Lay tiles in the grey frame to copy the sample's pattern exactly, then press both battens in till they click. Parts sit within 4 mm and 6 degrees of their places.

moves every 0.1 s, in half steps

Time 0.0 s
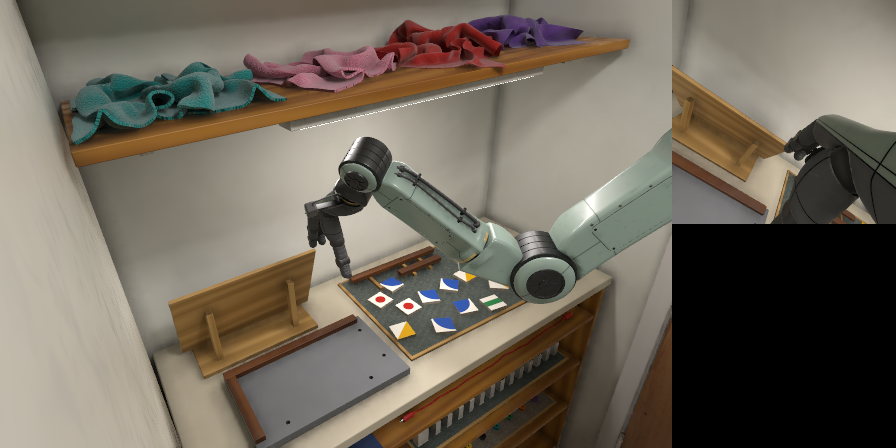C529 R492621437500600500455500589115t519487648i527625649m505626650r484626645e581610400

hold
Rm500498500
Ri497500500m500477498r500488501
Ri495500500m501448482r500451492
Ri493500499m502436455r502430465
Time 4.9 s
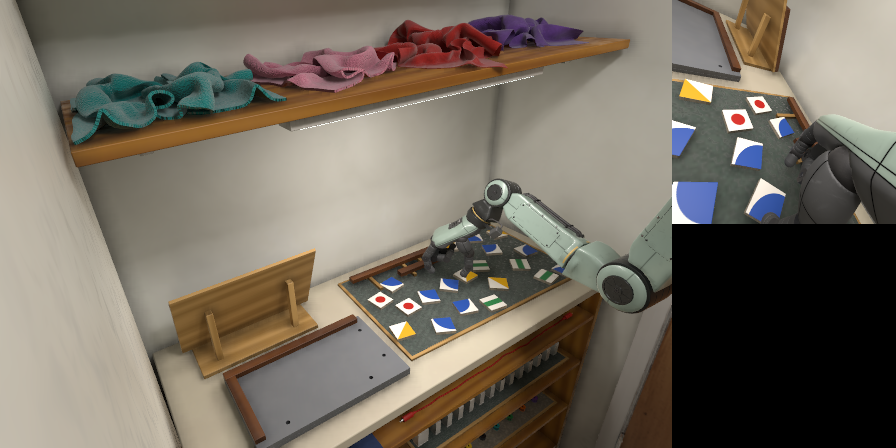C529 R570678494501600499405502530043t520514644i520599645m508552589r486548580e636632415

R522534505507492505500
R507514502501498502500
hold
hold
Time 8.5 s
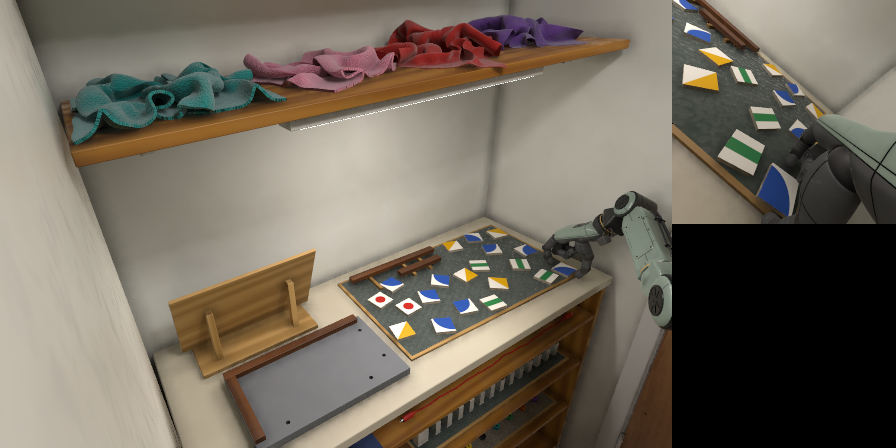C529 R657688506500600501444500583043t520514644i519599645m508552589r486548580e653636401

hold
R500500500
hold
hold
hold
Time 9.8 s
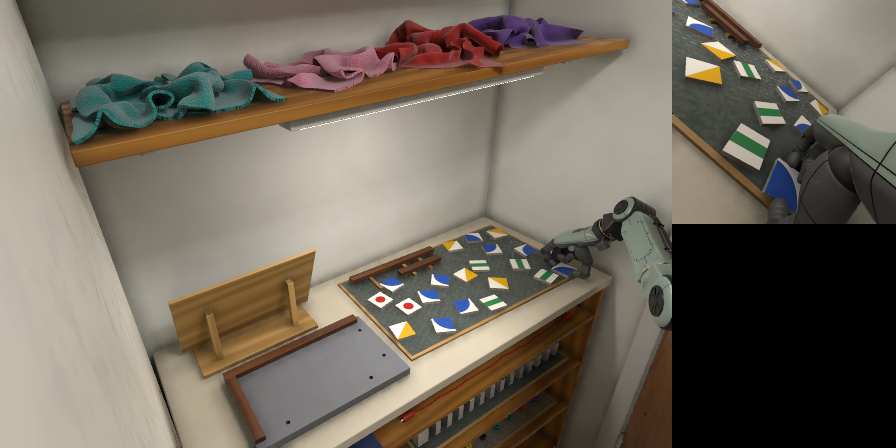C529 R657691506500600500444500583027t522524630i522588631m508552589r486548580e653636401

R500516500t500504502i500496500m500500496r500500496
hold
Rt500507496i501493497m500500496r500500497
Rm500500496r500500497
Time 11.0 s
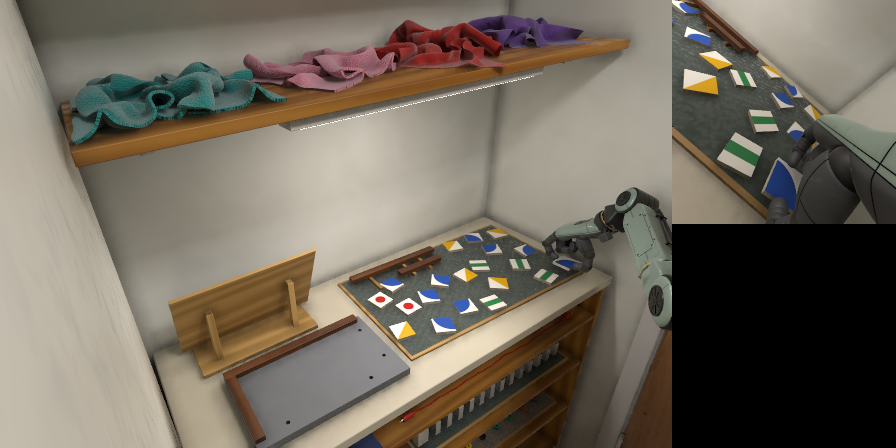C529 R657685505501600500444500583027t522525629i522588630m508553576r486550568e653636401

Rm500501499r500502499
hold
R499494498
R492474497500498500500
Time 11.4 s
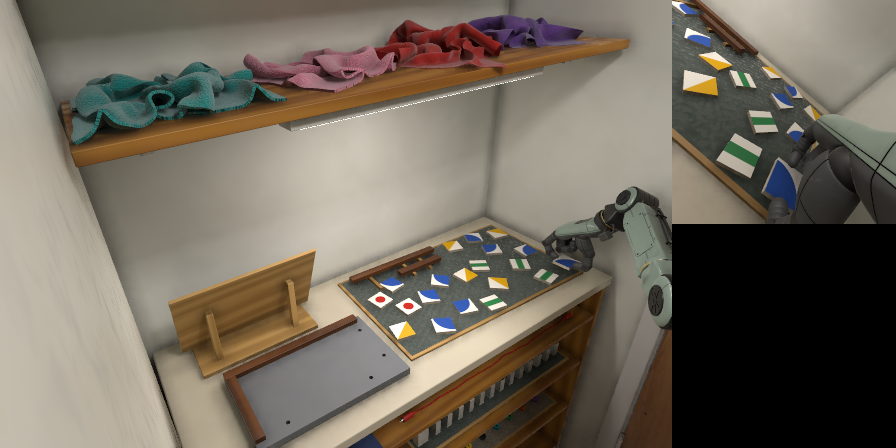C529 R656684505501600500443500582027t522525629i522588630m508554575r486552567e653636401

R478454490500496500500
R444448474501488502500
R410454459503482503500
R393464452503478503500
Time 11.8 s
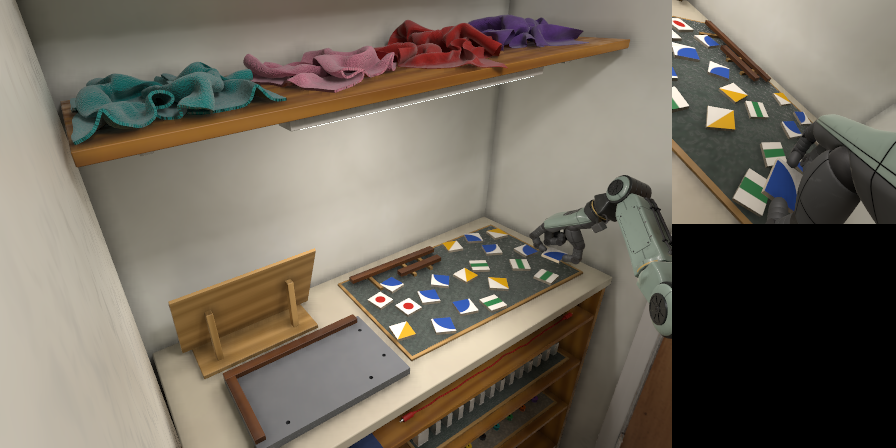C529 R642673499500600502435498576027t522525629i522588630m508554575r486552567e651636397

R388470449501476504500
R388474449502476506500
R389476450502476506500
R388476449502476506500
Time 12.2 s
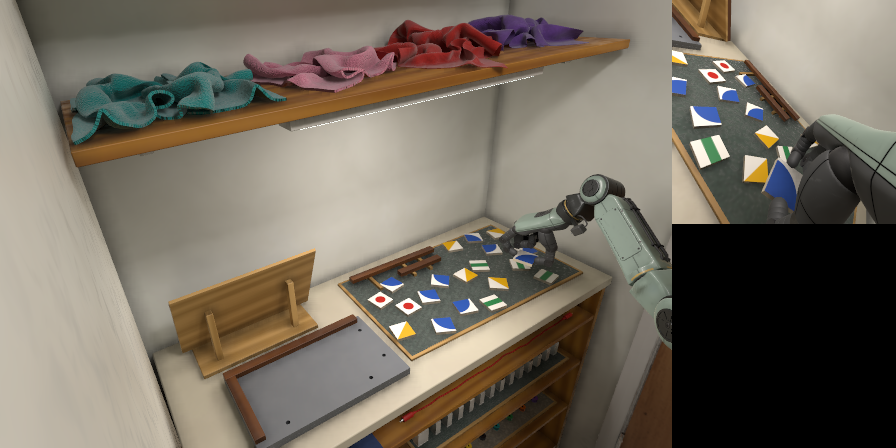C529 R616667488497600504423496563027t522525629i522588630m508554575r486552567e649636390

R386474447502476506500
R385474449502476506500
R386474450501476507500
R386474450501476507500
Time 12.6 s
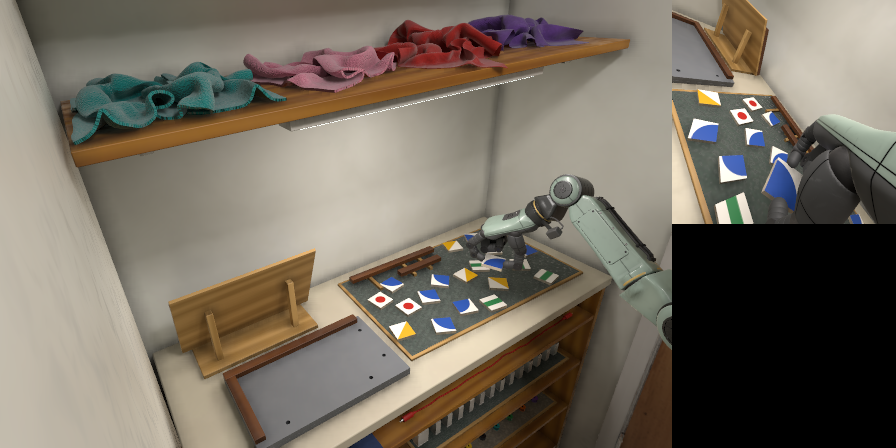C529 R591662477494600504413492548027t522525629i522588630m508554575r486552567e650636388

R387474452501476507500
R386474450500476506500
R386474450500476506500
R386474450501476507500
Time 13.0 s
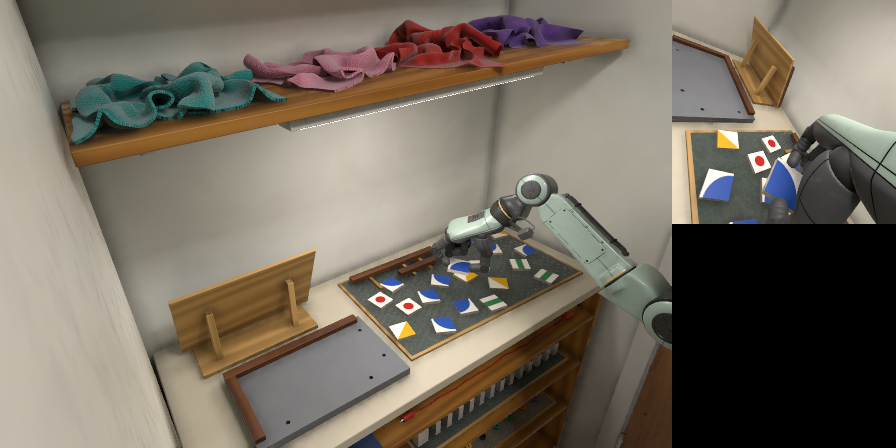C529 R569657468491600504406490534027t522525629i522588630m508554575r486552567e646636394

R386474450501476507500
R386474450501476507500
R386474450498476507500
R386474450498476507500
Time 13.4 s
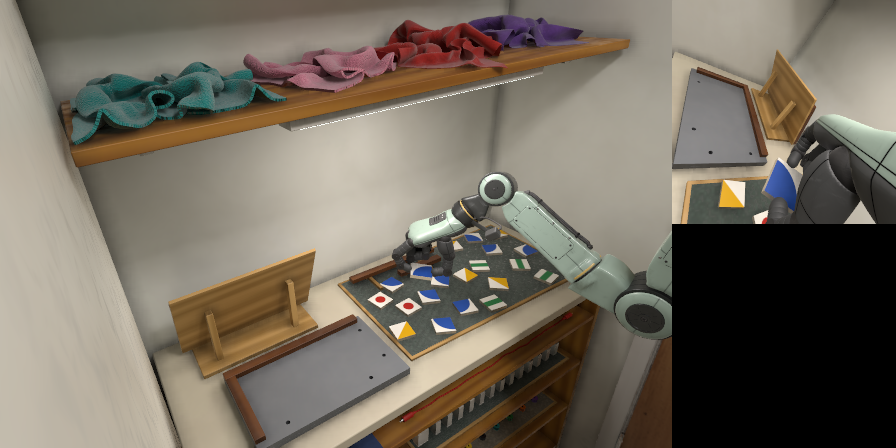C529 R540650456486599502402486514027t522525629i522588630m508554575r486552567e637635402

R386474450499476508500
R386472450501476507500t499505499
R386472450500476506500
R385472451498476507500
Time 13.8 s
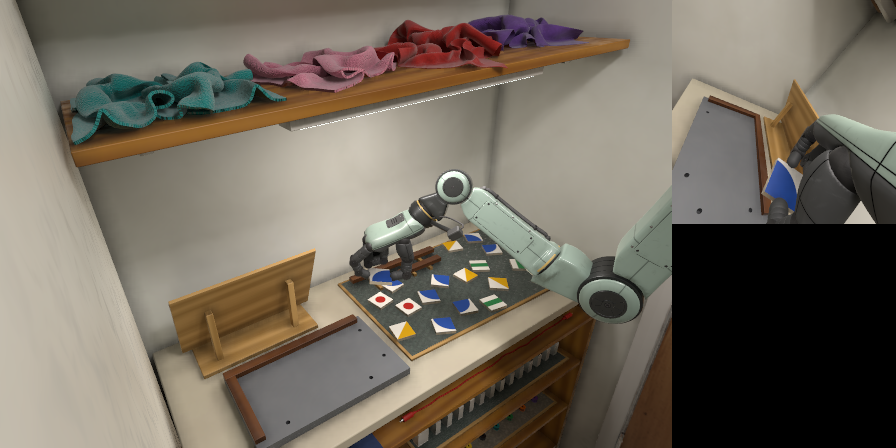C529 R515645445483599499402483496027t522525629i522588630m508554575r486552567e621631408

R385474451498478507500
R385474451498478507500
R385472449498476507500
R385470449498476507500
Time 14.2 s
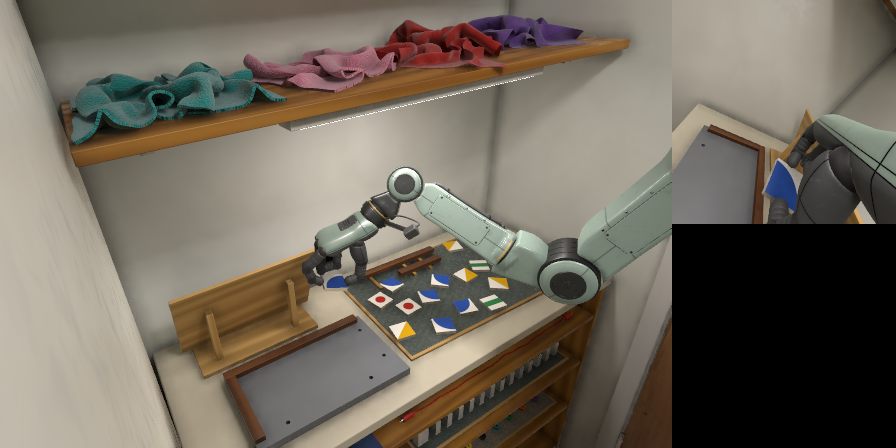C529 R489639434480598495405479478027t521524629i522588630m508554575r486552567e603622413

R385472451500476506500
R391474456500478506500
R400474457498480507500
R409476462498482507500
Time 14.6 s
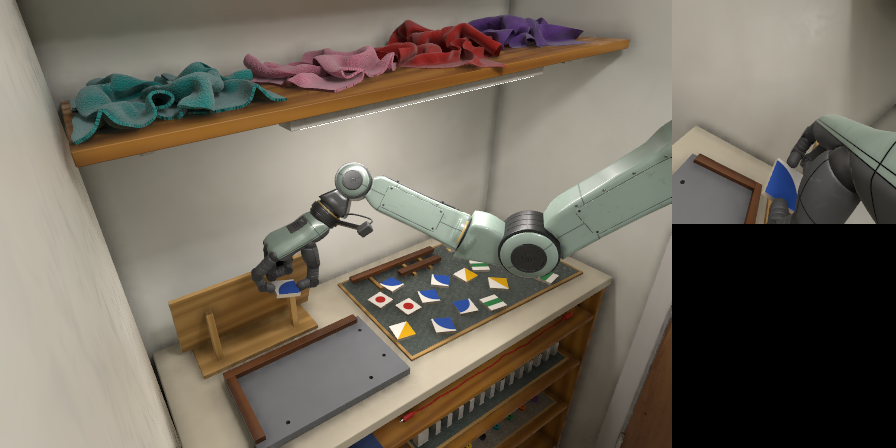C529 R466634425479597491410477463027t521524629i522588630m508554575r486552567e583608416

R423480469500486506500
R431482472500486506500
R437484472498488504500
R444486477498490504500
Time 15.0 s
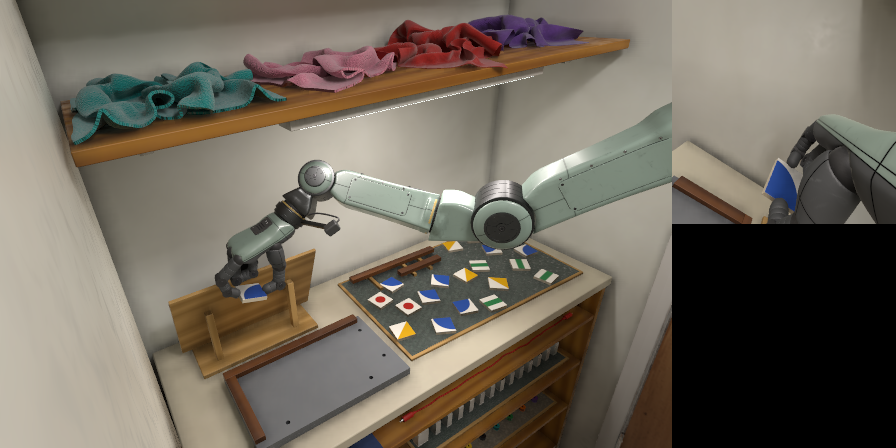C529 R451630418478597487415474454027t521524629i522588630m508554575r486552567e569592416

R454488484498492504500
R475492492500496503500
hold
hold
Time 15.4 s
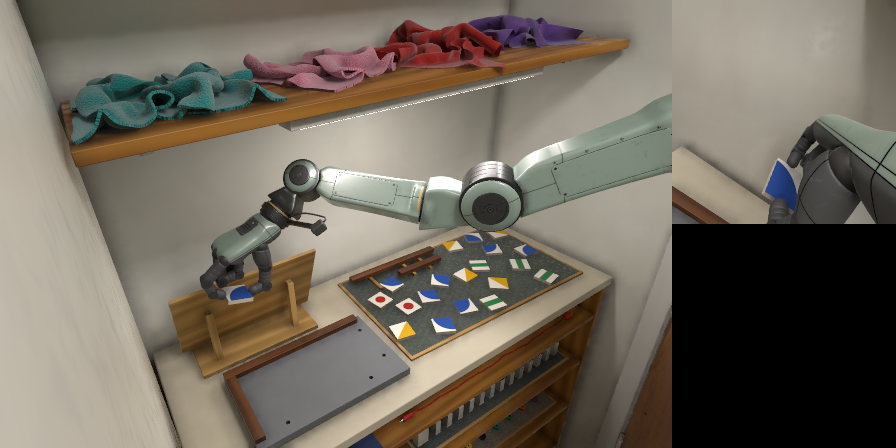C529 R446629416477596487417473452027t521524629i522588630m508554575r486552567e564583417

hold
hold
hold
R500502500
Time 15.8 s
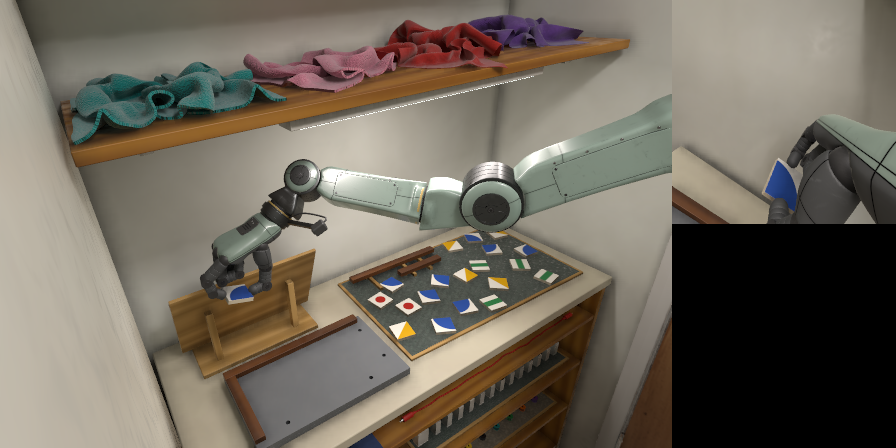C529 R446629417477596487417473452027t521524629i522588630m508554575r486552567e564584417

R500510500e498508501
R500520500e498520501
R500530500e498532501
R500540500e500538500
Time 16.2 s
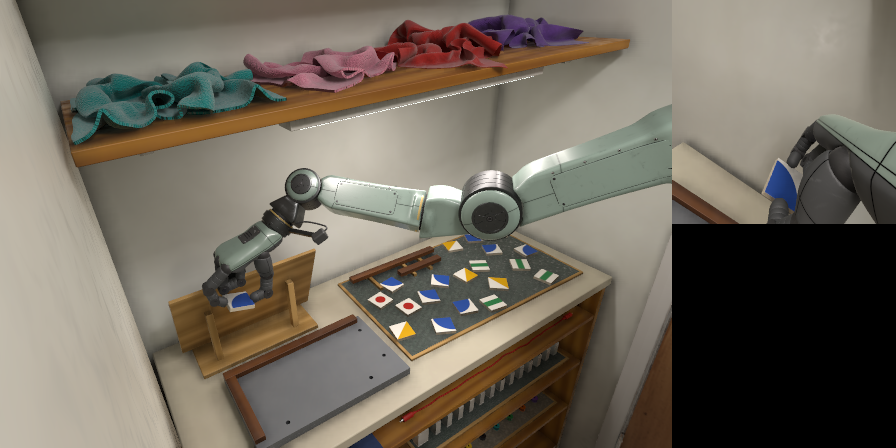C529 R446635417477596487417473452027t521524629i522588630m508554575r486552567e564588417

R500548500e500538500
R500544500e498536501
R500538500e498538501
R501538502e500540500
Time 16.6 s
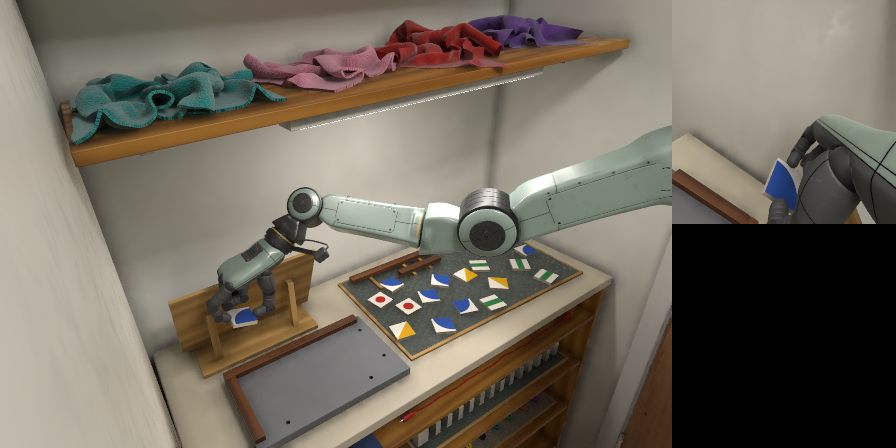C529 R446645417477596486417473452027t521524629i522588630m508554575r486552567e564596417

R503538500e500540500
R500534500e500536500
R500534500e498536501
R502534499e500538500
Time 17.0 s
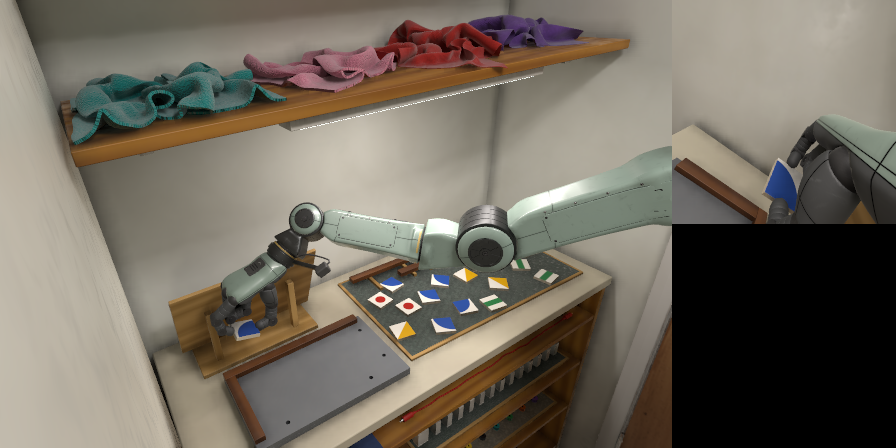C529 R446653417477596487417473452027t521524629i522588630m508554575r486552567e564604417

R502534499t501506498e500536500
R500534500e498534501
R500536500e498536501
R500538500e498538501
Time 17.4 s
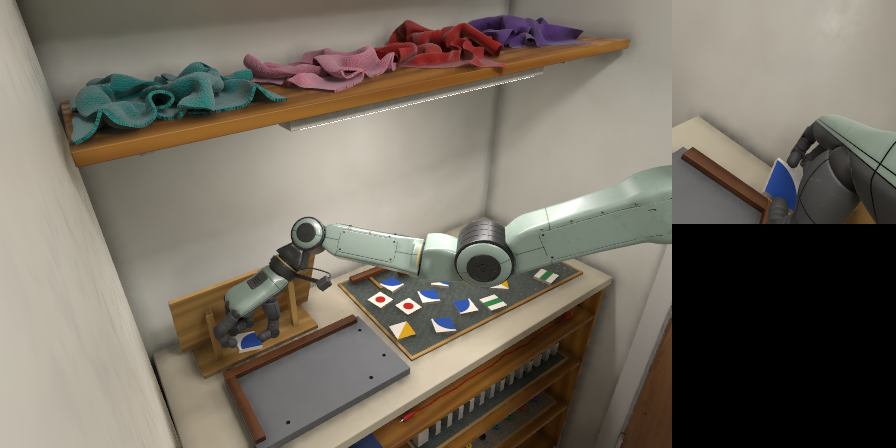C529 R446661416477596487417473452027t522525629i522588630m508554575r486552567e564613417

R500536500e500538500
R501536502e500538500
R501536502e500536500
R500536500e498536501
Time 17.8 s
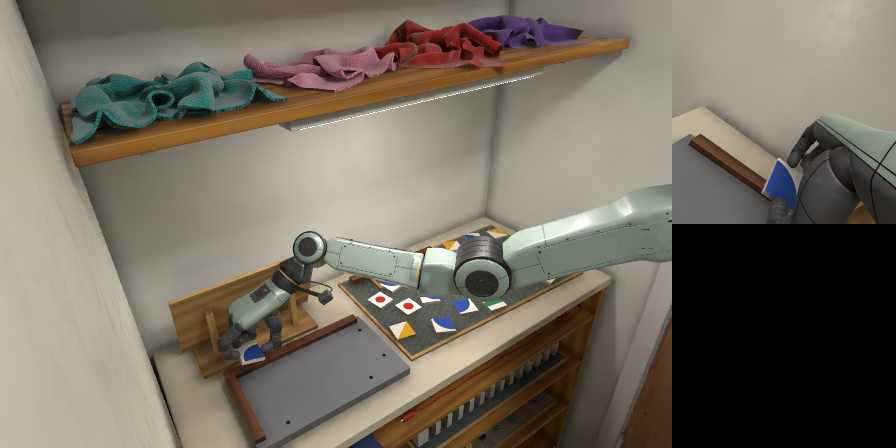C529 R446670417477596487417473452027t522525629i522588630m508554575r486552567e564621417

R500534500e498538501
R502536499e500540500
R500536500e500538500
R500534500e498538501
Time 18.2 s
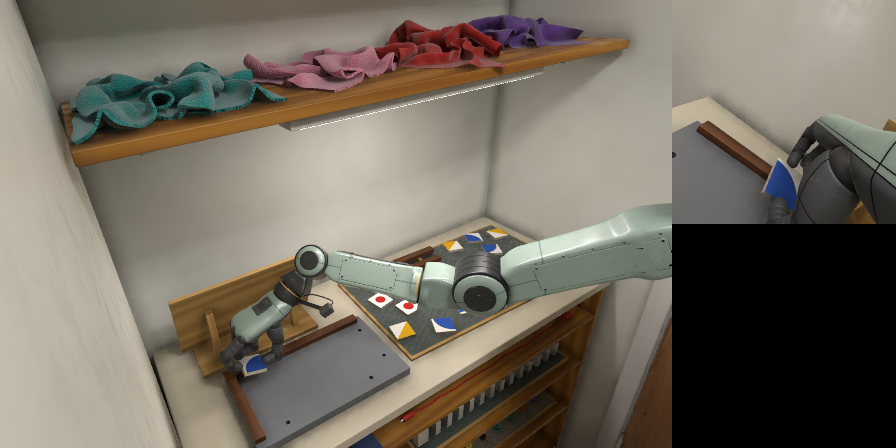C529 R446678417477596487417473452027t522525629i522588630m508554575r486552567e564629417

R500528500e500540500
R500518500e500528500
Re500512500
hold
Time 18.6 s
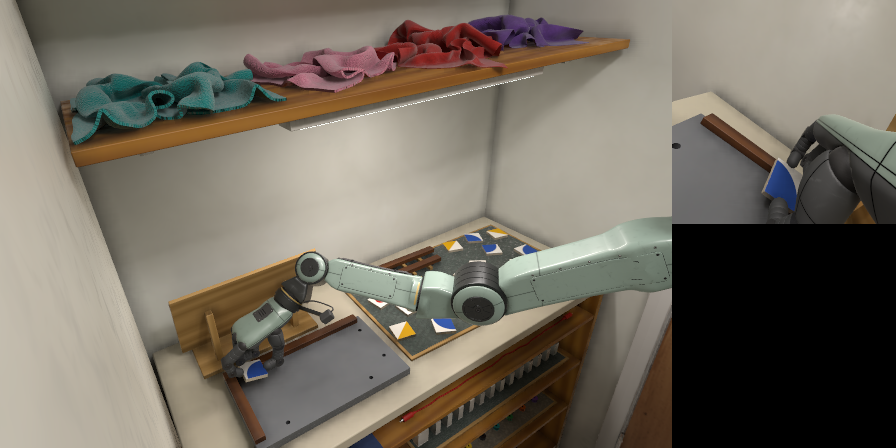C529 R446681417477596486417473452027t522525629i522588630m508554575r486552567e564635417

hold
hold
hold
R502514499
R503524497
